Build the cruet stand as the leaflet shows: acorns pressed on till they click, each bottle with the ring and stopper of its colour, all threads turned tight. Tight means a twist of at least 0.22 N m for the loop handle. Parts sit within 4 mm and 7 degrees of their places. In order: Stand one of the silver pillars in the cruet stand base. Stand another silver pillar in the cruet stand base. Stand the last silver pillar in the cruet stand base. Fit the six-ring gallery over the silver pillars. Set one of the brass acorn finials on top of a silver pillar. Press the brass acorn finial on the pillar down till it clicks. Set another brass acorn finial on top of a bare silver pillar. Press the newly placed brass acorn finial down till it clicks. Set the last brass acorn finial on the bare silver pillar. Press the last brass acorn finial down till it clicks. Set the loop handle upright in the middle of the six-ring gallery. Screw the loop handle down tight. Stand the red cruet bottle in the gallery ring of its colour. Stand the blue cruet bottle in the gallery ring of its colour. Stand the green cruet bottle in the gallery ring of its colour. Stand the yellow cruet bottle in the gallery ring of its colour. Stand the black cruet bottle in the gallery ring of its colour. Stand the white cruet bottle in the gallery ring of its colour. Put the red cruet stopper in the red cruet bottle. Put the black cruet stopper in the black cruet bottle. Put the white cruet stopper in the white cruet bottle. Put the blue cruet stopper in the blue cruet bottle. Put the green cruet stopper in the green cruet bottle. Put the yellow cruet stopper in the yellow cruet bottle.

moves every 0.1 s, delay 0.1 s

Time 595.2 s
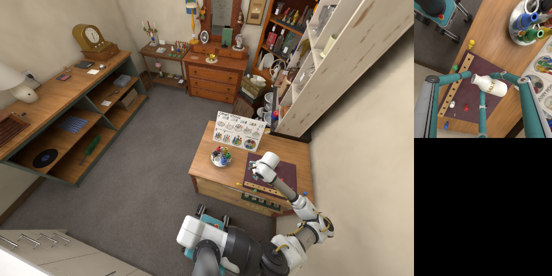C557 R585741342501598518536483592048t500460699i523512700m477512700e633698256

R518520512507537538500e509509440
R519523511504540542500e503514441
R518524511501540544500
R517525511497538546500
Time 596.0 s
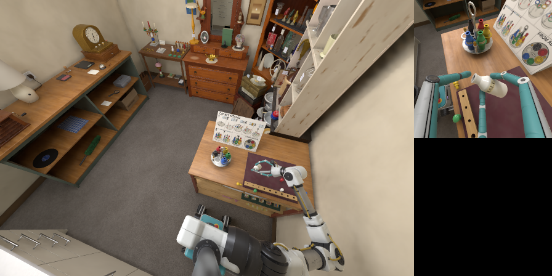C556 R592755352439568541580551532049t500460699i523512700m476512700e631708230

R513530511482522552500
R512532511480518551500
R509533510481513547500
R505528506486508533500
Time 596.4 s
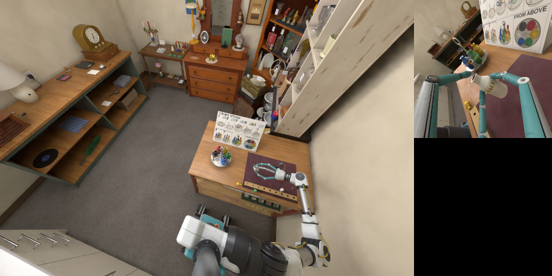C556 R596763357420535548540592500049t500460699i523513700m477512700e622719238

R501521503
R499511500
hold
R498500499499500500500
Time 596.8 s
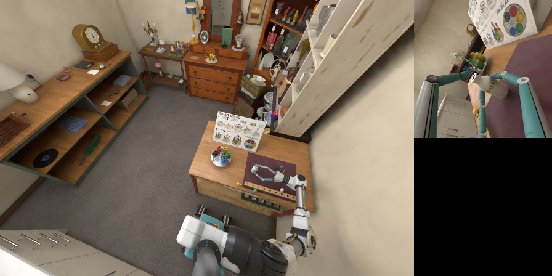C556 R597770358416521550518598490049t500460699i523513700m477512700e619723244

R499499499
hold
hold
hold
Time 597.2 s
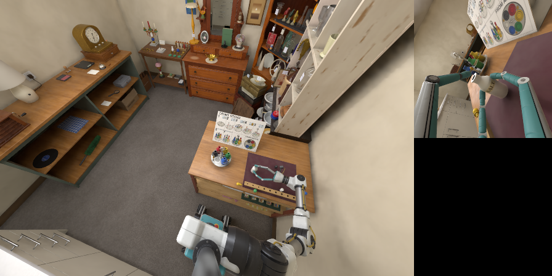C556 R597770358416521550518598489049t500460699i523513700m477512700e619723244

hold
R500498499
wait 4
R497502500
R496506501501500500500
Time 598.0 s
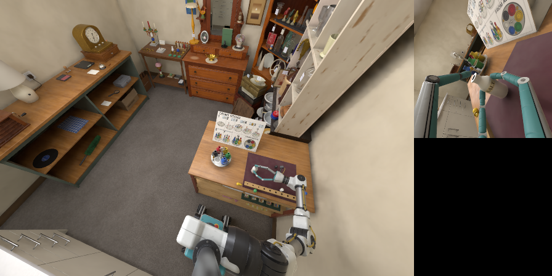C556 R597770358416521550518598489049t500460699i523513700m477512700e619722244

R495509502
R495508502
R496505501
R497502499
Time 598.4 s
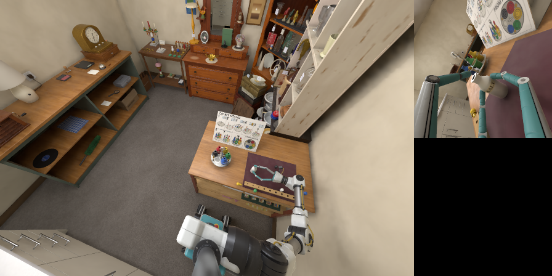C556 R596773358416520550518598490049t500460699i523512700m477512700e617724246

R498500498
hold
hold
hold
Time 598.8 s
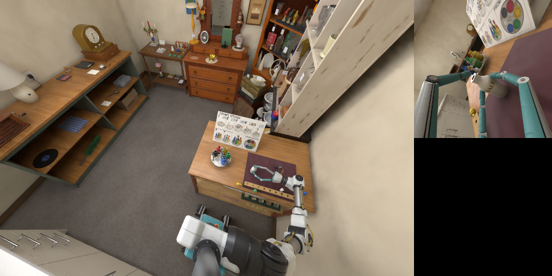C556 R596773358416520550518598490048t500460699i524512700m477511700e617724246

Ri499500500m501500500
Ri499500500m500500501
Rt500499500i500501500m499501500
Rt500498500i501502500
Rt500497500i502502500m499502499
Rt500496500i502502500m498502500
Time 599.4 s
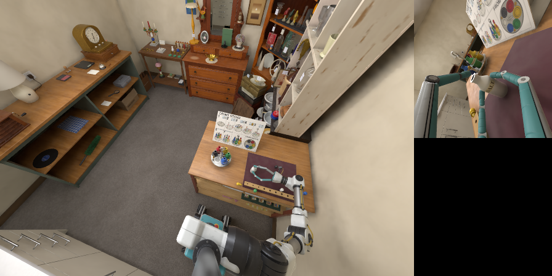C556 R596774358416521550518598490052t500459699i526512700m475512700e617724246

Rt500495500i507506500m492506500
Rt500498500i508507500m491507500
Rt500501500
Rt500503500
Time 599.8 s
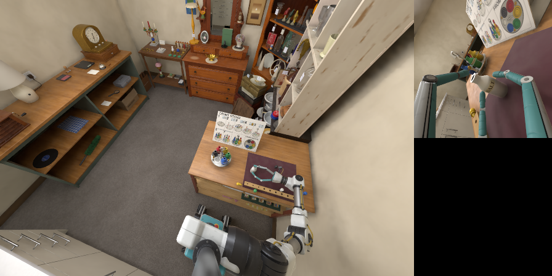C556 R596774358416521550518598490068t500455699i533519700m467518700e617724246

Rt500504500
R499497499t500504500
R498493500497500495500
R497487501492500486500
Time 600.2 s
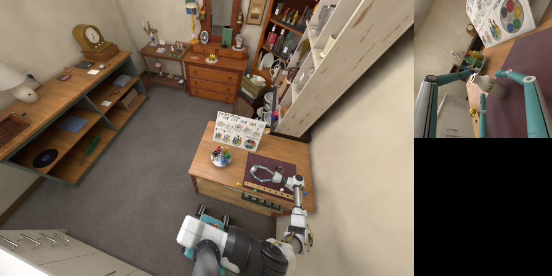C556 R596773358416521550518598490067t500459699i534520700m465520700e617724245

R495482501486499474500
R493480501481498463500
R490480503478497455500
R489482505477495449500
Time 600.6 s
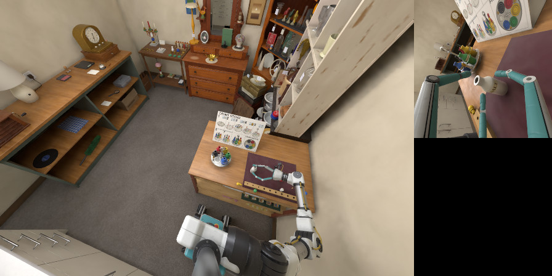C556 R595770358430559540552581473067t500460699i534520700m465520700e627713240

R488485506477492447500
R490489507477490447500
R492492507479489452500
R494494506481489459500
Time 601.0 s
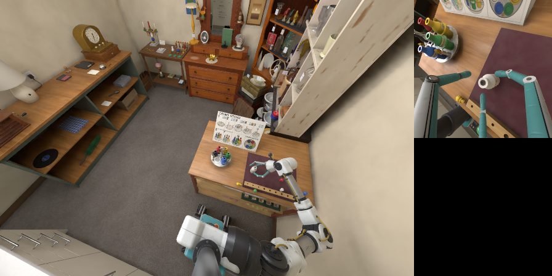C556 R594770358474595514589530466067t500460699i534520700m465520700e628705258

R495495504486491470500
R497496502491495482500
hold
hold
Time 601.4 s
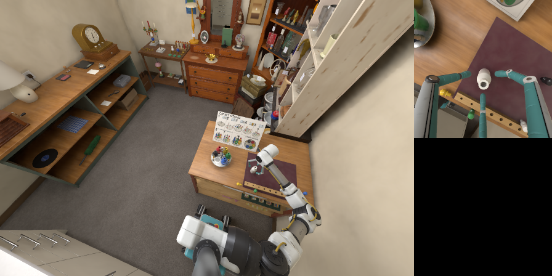C557 R596769358500600500596500471067t500460699i534520700m465520700e624703270

hold
hold
Rt500503500i497498500m503499500
Rt500505500i495497500m505498500
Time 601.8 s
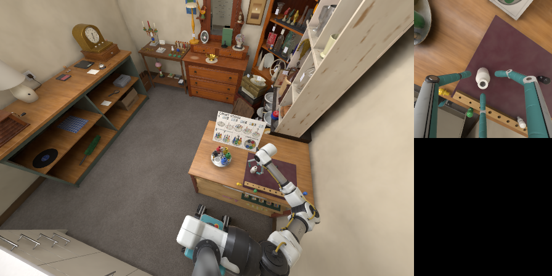C557 R596769358500600500596500471064t500462699i533519700m467519700e623703271

Rt500505500m505497500
Rt500505500i495497500m505497500
Rt500505500i495497500m505497500
Rt500505500i495497500m505497500
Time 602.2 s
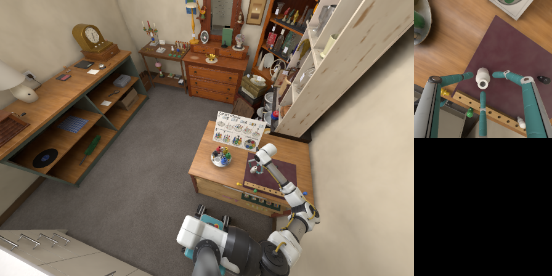C557 R596769358500600500596500471051t500468700i527516700m472516700e623703271

Rt500505500i494497500m505497500
Rt500505500i495497500m505497500
Rt500505500i495497500m505497500
Rt500505500i494497500m505497500
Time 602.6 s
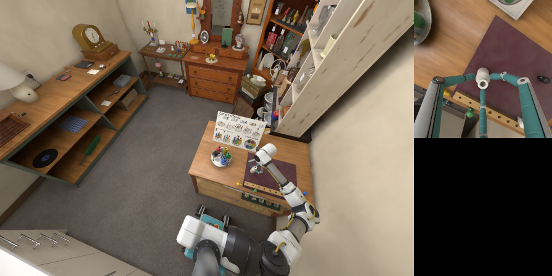C557 R596769358500600500596500471037t500475699i521512700m479512700e623703271

Rt500505500i495497500m505497500
Rt500505500i495497500m505497500
Rt500505500i495497500m505497500
Rt500505500i495497500m505497500
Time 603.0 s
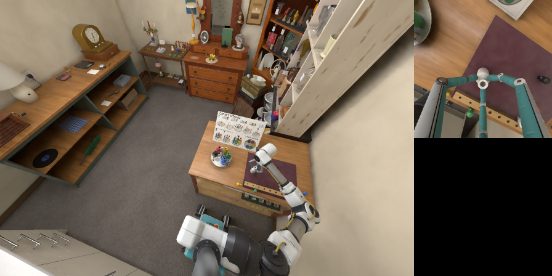C557 R596769358500600500596500471022t500481699i514508700m485509700e623703271

Rt500505500i494497500m505497500
Rt500505500i499499499m501500499
Rt500504498i493496497m507496497
Rt500511495i483490492m517490492
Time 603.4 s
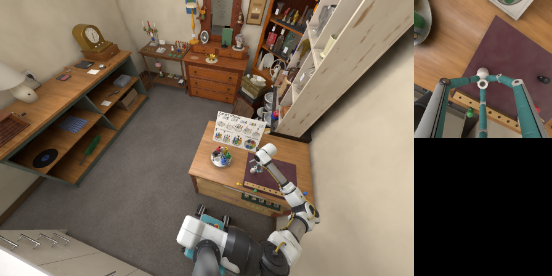C557 R596769358500600500596500471018t500485699i513507700m486508700e623703271

Rt500518492i473485487m526484488
Rt500520493i473485488m527484488
R499498499
R499494499
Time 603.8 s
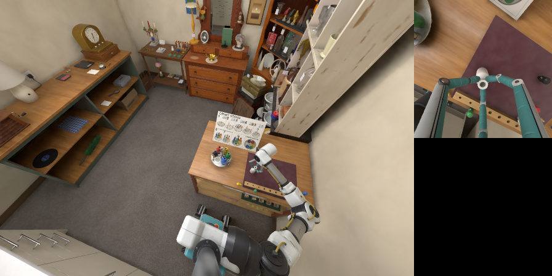C557 R596769358500600500596500471015t500486698i511506699m487508699e623703271

R499490499
R499485499
R499484499
R499487499
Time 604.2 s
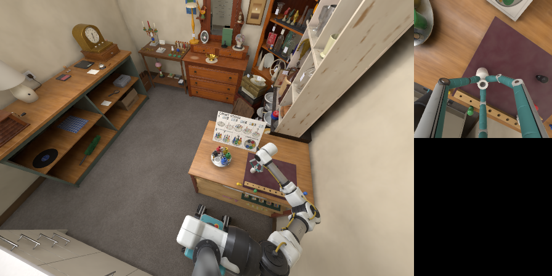C557 R596766358500600500596500471015t500486698i511506699m487508699e624702271

hold
R498496500
hold
hold
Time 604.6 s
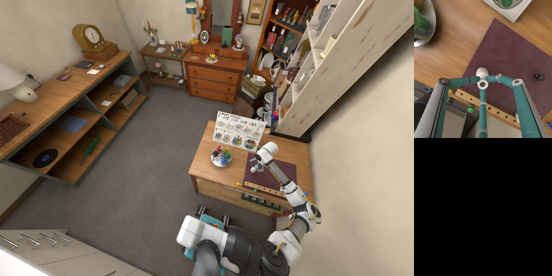C557 R596764358500600500596500471015t500486698i511506699m487508699e624702271

hold
Ri473486488
R498497499500499500500
R493489498500496500500
R484478497500491500500
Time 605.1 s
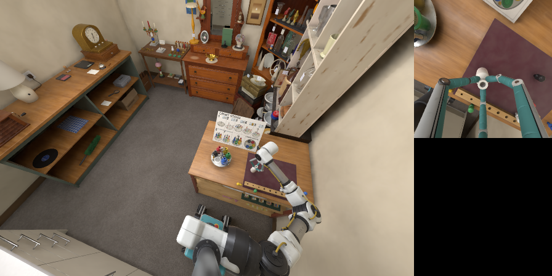C557 R595762358500600500596500473015t500486698i511507699m487508699e624701271

R467466495500481500500
R450460492500472500500e503477516
R438457491500465500500e505464522
R435459489500463500500e503460525
